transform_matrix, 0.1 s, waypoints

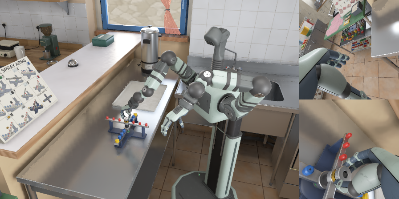R 533 -228 124, -2 1 -100, 48 -88 -1, 26, tips 15 20 104, 20 59 105, 4 58 105, -9 36 47. L 494 269 354, 0 0 -100, -100 0 0, 81, tips 13 10 103, 18 -89 104, 3 -89 105, -11 -90 102. Base. Camera 975 1040 1005, -38 -79 -49, -90 43 0
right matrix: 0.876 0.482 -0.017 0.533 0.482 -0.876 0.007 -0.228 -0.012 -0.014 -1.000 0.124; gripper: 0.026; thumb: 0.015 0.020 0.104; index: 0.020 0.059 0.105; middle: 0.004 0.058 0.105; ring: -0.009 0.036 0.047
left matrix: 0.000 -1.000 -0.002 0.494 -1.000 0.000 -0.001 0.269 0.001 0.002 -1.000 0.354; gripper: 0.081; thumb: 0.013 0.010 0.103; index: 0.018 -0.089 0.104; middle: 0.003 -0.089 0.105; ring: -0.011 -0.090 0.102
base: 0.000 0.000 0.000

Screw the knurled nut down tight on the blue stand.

right matrix: 0.913 0.409 -0.015 0.531 0.409 -0.913 0.006 -0.227 -0.011 -0.011 -1.000 0.124; thumb: 0.014 0.020 0.104; index: 0.020 0.060 0.105; middle: 0.004 0.059 0.105; ring: -0.009 0.035 0.047
left matrix: 0.000 -1.000 -0.001 0.493 -1.000 0.000 -0.001 0.269 0.001 0.001 -1.000 0.354
